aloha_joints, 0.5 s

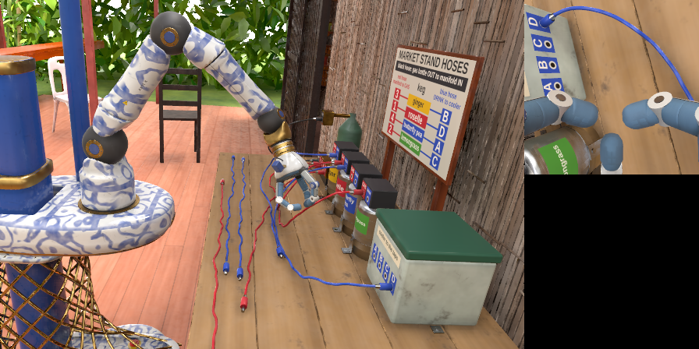R joints 12 26 18 110 112 -41 108, 590 -102 170, 39 -48 -78, -46 63 -62, 21, tips 0 -20 132, 16 9 131, -15 9 131. Torso joints 499. Base. Camera 405 -1018 606, 7 93 -36, 100 -4 7
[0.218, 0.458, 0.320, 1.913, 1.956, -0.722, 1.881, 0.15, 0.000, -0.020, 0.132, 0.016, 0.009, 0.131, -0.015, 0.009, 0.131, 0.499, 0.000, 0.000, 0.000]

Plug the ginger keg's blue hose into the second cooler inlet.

[-0.024, 0.721, 0.320, 1.754, 2.131, -1.110, 2.414, 0.18, 0.000, -0.021, 0.133, 0.018, 0.011, 0.132, -0.018, 0.011, 0.133, 0.499, 0.000, 0.000, 0.000]
